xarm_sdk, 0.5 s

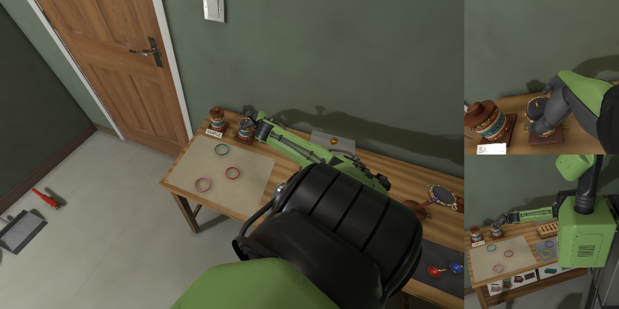R 499 -571 98, 71 6 -71, 8 -100 0, 49, tips 15 3 125, 15 91 125, 7 43 74, -10 40 66. Base. Head -46 54. Camera 101 -54 735, 41 -43 -80, -72 -69 0
arm.set_servo_cartesian([498.8, -571.5, 97.7, -179.9, -45.1, 4.4])
arm.set_gripper_position(437)
arm.move_thumb(15.2, 2.7, 124.6)
arm.move_index(14.7, 90.7, 125.4)
arm.move_middle(6.6, 43.5, 73.8)
arm.move_ring(-10.1, 40.2, 65.6)
base.move(0.0, 0.0, 0.0)
head.move(-46.3, 53.5)

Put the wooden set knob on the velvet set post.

arm.set_servo_cartesian([471.2, -573.4, 154.2, -179.8, -45.4, -6.6])
arm.set_gripper_position(459)
arm.move_thumb(15.3, 1.6, 124.6)
arm.move_index(14.7, 92.6, 125.4)
arm.move_middle(6.6, 43.5, 73.6)
arm.move_ring(-10.1, 40.2, 65.9)
